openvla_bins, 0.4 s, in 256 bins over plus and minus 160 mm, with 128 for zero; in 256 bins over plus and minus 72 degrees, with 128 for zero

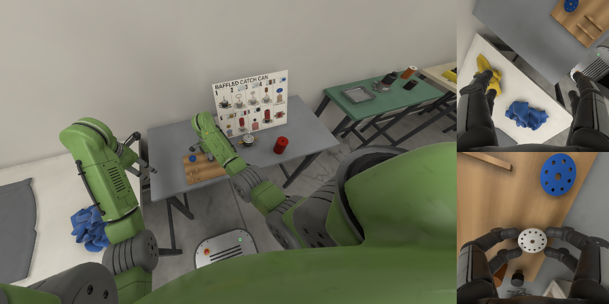R -102 16 847, 0 54 84, -59 -68 43, 36, tips 18 -27 130, 18 25 130, -18 25 130, -18 -25 130. L -360 45 610, -10 32 94, 81 57 -11, 126, tips 18 74 147, 18 -74 147, -18 -74 147, -18 74 147. Base. Head -17 57. Camera 736, 0 -54 -84

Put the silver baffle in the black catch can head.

128 128 128 128 128 128 51 128 132 129 128 125 130 128 125 130 128 131 130 128 128 128 128 128 128 255 128 128 128 128 128 128 128 128 128 128 128 128 128 128 128 128 128
